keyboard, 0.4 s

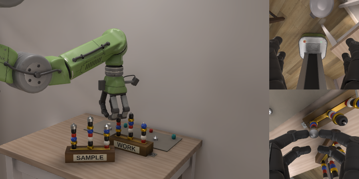R -62 332 963, 0 100 0, 49 0 -87, 16, tips 18 -16 131, 18 16 131, -18 14 130, -18 -14 130. L -562 266 1033, 0 100 0, 98 0 18, 126, tips 18 74 147, 18 -74 147, -18 -74 147, -18 74 147. Base. Camera 1253, 1 23 97, 100 -3 0

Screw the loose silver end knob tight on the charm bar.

R> a1 f1 w9 e29 x16 thumb 0 8 -6 index 0 -13 -9 middle 0 -12 -7 ring 0 12 -8
